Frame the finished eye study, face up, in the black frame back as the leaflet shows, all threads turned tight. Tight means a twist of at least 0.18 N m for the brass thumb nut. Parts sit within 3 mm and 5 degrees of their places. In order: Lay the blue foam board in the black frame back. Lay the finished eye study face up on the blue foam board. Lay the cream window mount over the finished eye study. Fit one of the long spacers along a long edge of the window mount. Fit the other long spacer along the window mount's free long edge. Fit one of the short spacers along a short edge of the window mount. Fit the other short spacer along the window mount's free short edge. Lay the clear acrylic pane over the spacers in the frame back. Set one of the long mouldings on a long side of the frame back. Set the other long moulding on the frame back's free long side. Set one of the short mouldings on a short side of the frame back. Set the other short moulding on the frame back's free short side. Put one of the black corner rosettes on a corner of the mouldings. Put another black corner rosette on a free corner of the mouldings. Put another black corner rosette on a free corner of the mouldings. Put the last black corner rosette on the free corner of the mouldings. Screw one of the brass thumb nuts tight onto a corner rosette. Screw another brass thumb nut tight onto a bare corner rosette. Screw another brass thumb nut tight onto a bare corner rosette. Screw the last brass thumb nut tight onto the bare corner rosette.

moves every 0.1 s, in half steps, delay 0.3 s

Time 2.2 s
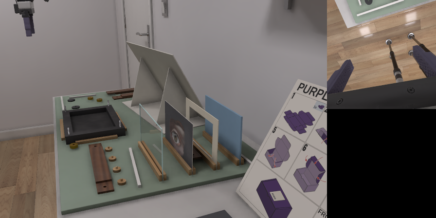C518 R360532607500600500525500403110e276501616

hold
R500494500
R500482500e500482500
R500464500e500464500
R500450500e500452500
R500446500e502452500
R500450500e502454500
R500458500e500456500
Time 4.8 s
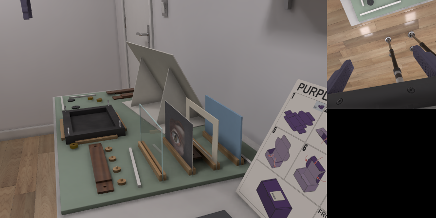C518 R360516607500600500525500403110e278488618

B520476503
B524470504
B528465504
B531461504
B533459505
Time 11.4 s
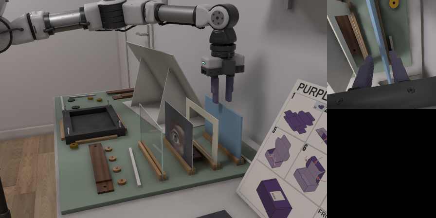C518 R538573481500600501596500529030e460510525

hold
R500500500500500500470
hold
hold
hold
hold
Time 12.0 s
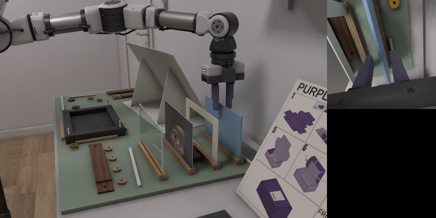C518 R538578482500600501596500529030e460512526

hold
hold
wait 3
R500484500
R500466500
R498446502
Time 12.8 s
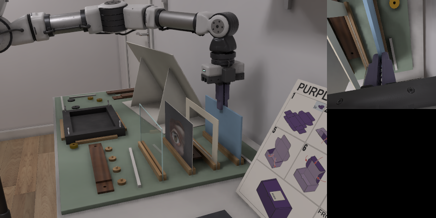C518 R538578482500600501596500529004e460512526

R492438509
R483430528
R470426544
R457420548
R449416536
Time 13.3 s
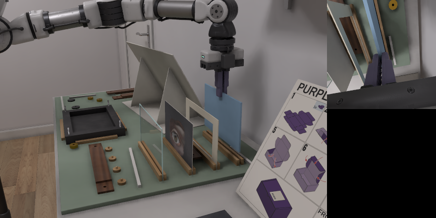C518 R537566483500600501596500529004e460507526

R445414511
R439414490499502504500
R424426479499504508500
R410444483500506514500
R394466492499510520500
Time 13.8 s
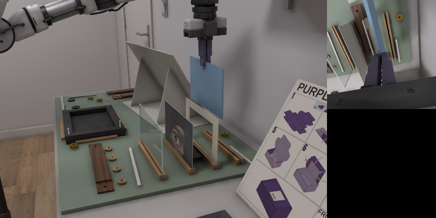C518 R526545490500600501596499529004e452495540

R386482503498512526500
R385500519496512526500
R391512532496510522500
R400528550497508518500
R406538561497506516500
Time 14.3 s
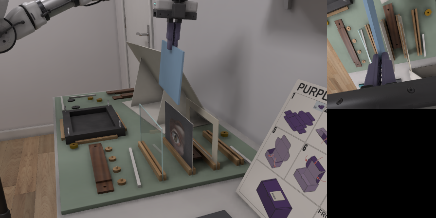C518 R501534488486599500597514522004e445487549

R411544570498506514500
R413546572498506514500
R413546572498506512500
R413546572498506512500e426522565
R413544572498506512500
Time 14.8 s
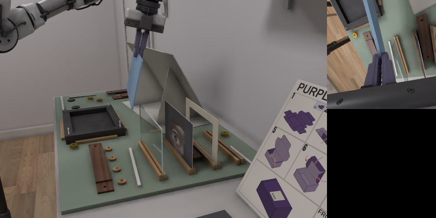C518 R476542502474596499595526515004e433491567

R413544572498506512500
R413544572498504512500e414524550
R415544571498504512500e406496541
R417542569496504511500e407492531
R422538564496506510500e412500526
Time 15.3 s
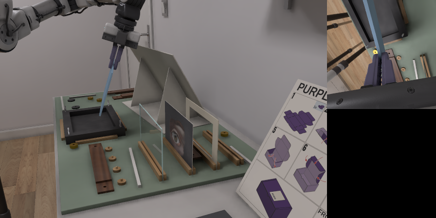C518 R453553521465593498593535510004e413497584

R441530549499504508500e436514519
R462520532499502506500e460510511
R482510513e483508505
hold
R500498500
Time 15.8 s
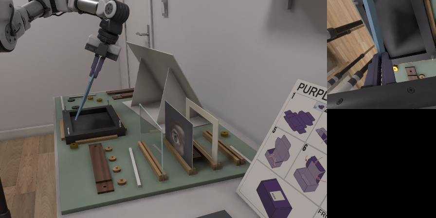C518 R435563536457590498590543505004e391498592

hold
hold
hold
R500510500
R502522500
R502534500
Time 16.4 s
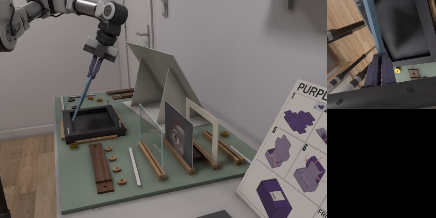C518 R433563537456590497590544505004e388499593

R502542500
R500546500
R500546500502500500500
R502538500
R500528502
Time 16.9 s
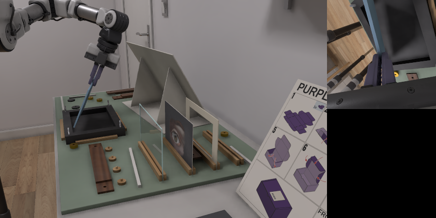C518 R433571537456590497590544505004e390503593

R493514503500494498500
R485506504500486498500
R475504504502476500500
R467506504500468502500
R467506504502472502500
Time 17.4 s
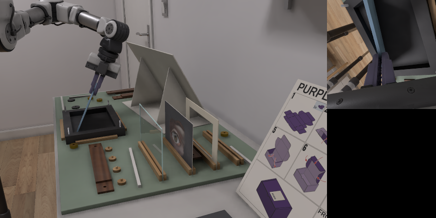C518 R433578537457590497590543507004e390507594

R473506504502478502500
R479506503
R486508502502494502500
R490508500
hold
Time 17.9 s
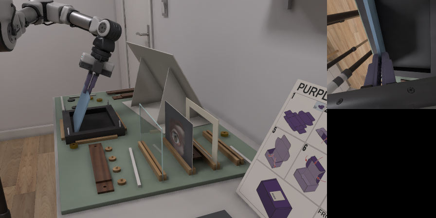C518 R427578537459590487587543525004e380506595

hold
R492498501
R494488501501500504500
R504470501502508502500
R514458498502516500500
R525454498502524500500
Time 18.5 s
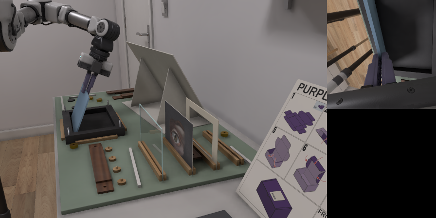C518 R426577537459590487586543526004e378506595

R531454497500528500500
R529460497500526500500
R521470497500520502500
R512484500500512502500
R504494501500504500500
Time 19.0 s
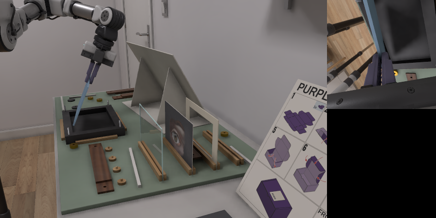C518 R431567537457590495589543511004e385501594

R500500500
hold
R500502500
R500514500
R500530500
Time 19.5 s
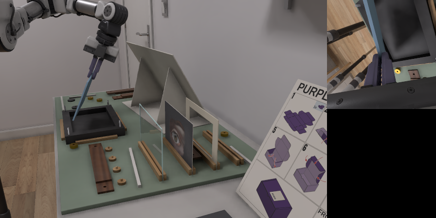C518 R433564537456590498590544505004e389499593

R502546500
R502552500
R500548500
R500540500500498500500
R494522501500492498500
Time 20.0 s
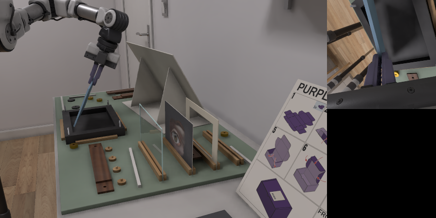C518 R434570537456590498590544505004e390502593

R486508502500486498500
R475500502500478498500
R471500503500472500500
R473500504500472502500
R479500503500480502500
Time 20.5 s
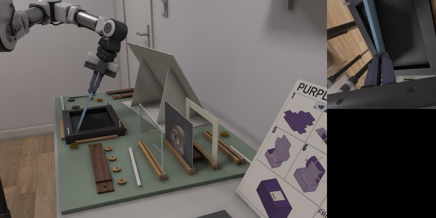C518 R432577537457590495589543511004e389506594

R486500502500490502500
R490502500500496500500
R494504499
R498504500
hold
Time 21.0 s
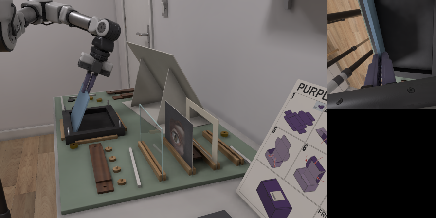C518 R426577537458590487586544526004e379506595

hold
R500502500500500500540
R500502500500500500540
R500502500500500500540
R500502500500500500540
R500502500500500500540
R500500500500500500527
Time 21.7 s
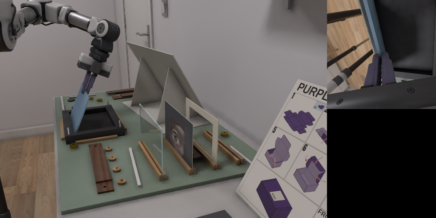C518 R426578537458590488586544527004e379506595

hold
hold
R504504501
R513512504498500498500
R523524506499500496500
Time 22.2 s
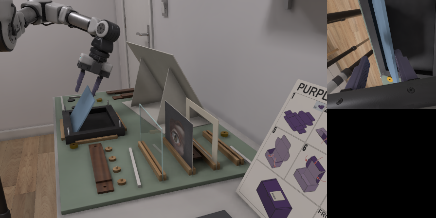C518 R426578537458590488586544527046e379506595

R531532509501500494500
R535536510503500494500
R533538510503500494500
R529540509501500492500
R523540508
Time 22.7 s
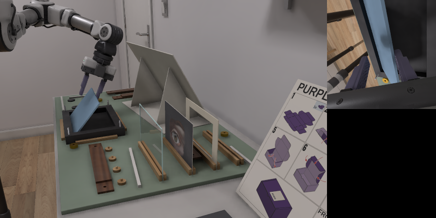C518 R430582538460591487587542527046e381509595

R519538507501500494500
R515538505503500494500
R511534504503500494500
R508528501501500496500
R510518502
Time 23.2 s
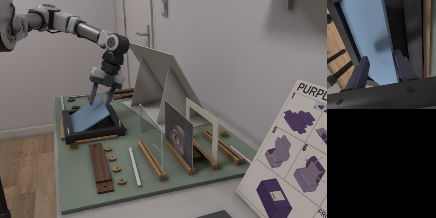C518 R437592541464593488589538527046e385514595

R511508504500500498500
R511502504
R511500504
R510500504
hold
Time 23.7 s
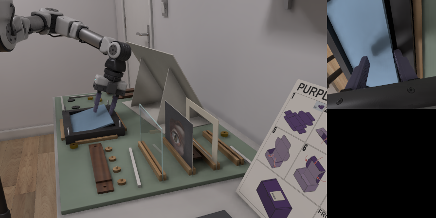C518 R440598541467594489590535528046e387517595

R502500500
hold
hold
R500484500
R502468498500500500484
R510456488
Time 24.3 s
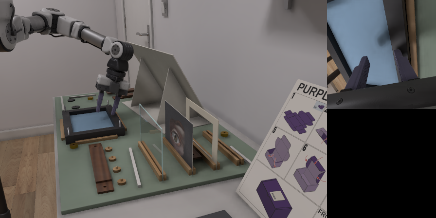C518 R442598542467594490590534528046e388518595

R521452471
R539454450
R550460433
R560464423
R563466417
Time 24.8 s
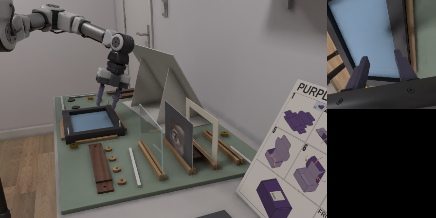C518 R444590540468594490590534528039e391513595

R565466416
R565468416501500496500
R565468416501500494500
R563468413501500492500
R565470414502500488500
